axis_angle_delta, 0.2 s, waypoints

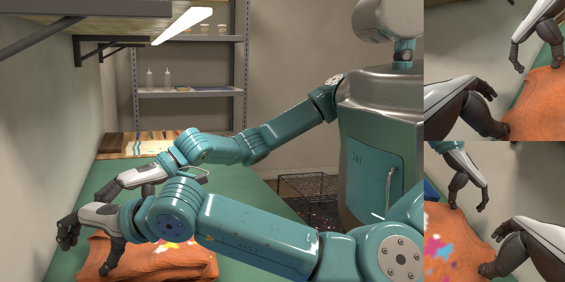R 711 -18 83, 40 12 -91, 88 24 42, 60, tips 15 9 124, 21 84 126, 4 84 125. L 753 115 89, 39 -26 -88, -74 49 -47, 60, tips 14 -9 124, 21 -84 125, 4 -84 125. Base. Camera 643 661 414, -18 -95 -24, -98 18 0

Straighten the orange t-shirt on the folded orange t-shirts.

right position: 0.0 0.0 0.3; gripper: 6.1; thumb: -0.1 -0.1 0.0; index: 0.0 0.0 -0.1; middle: 0.0 0.1 0.0
left position: 0.0 0.0 0.4; gripper: 6.1; thumb: 0.0 0.1 0.1; index: 0.0 0.0 0.0; middle: 0.0 0.0 0.0
base: 0.0 0.0 0.0
